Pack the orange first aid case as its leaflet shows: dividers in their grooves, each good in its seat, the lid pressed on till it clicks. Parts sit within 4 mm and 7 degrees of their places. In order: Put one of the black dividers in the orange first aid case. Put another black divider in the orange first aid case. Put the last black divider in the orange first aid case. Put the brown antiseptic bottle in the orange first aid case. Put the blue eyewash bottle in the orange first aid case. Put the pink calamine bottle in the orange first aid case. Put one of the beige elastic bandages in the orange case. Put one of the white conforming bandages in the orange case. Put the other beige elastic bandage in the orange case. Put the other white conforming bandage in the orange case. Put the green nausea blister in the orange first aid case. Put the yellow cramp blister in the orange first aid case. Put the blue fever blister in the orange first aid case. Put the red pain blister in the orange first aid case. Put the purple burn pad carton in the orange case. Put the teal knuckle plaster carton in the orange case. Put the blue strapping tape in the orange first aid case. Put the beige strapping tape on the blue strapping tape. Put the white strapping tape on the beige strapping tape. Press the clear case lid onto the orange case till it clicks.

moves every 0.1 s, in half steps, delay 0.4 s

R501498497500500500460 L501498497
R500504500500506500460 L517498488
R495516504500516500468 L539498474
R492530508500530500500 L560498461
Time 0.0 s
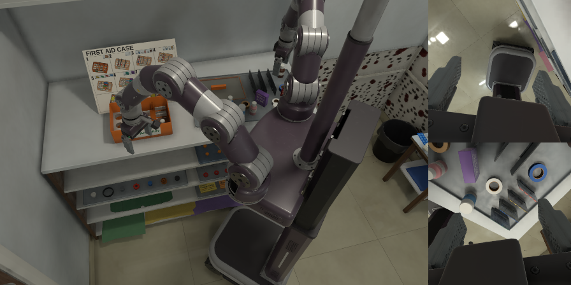C553 R583741538500600501552499585094e582629495 L436743429499600500553500585094e480639400

R490542511500540500500 L573498453
R487548514502546499500 L568498456
R487550514500550500500 L552498464
R486550517500550500500 L532498478
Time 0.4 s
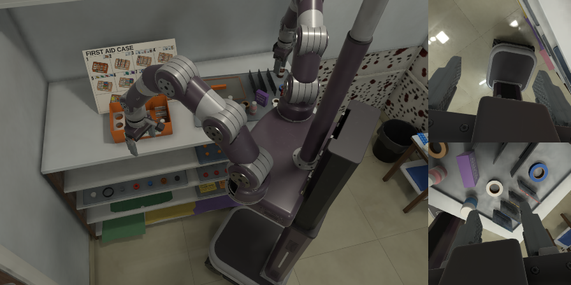C553 R582744539500600500559499580050e582631497 L442743425499600500553500585094e482637399

R486552517502548499500 L513498490
R487548514502546499500
R488542512502542499500
R491534508503534501500
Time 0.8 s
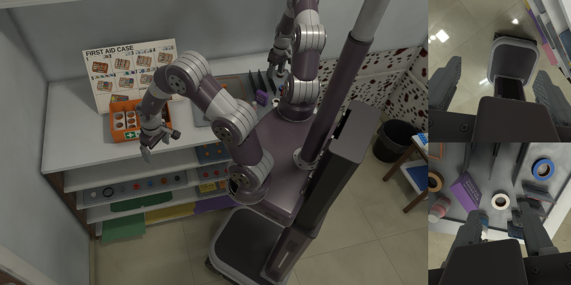C553 R580753542500600500581500559050e580639504 L454743418499600500553500585094e489630395

R495522504501522502500
R498510501500512500500
R500502500
hold
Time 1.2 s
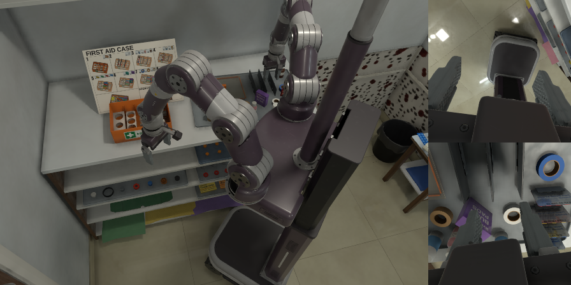C553 R577765547501600500597499525050e578648511 L455743417499600500553500585094e490629395

hold
hold
hold
hold
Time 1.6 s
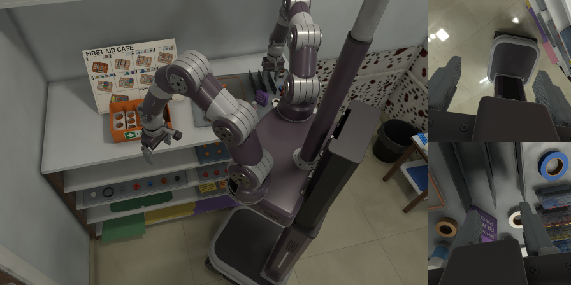C553 R576768547501600500599500517050e577651513 L456743417499600500553500585094e490629394

R500496496 L502498495
hold
R502496495
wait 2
R509500520501500502480
R519504544
R527506562
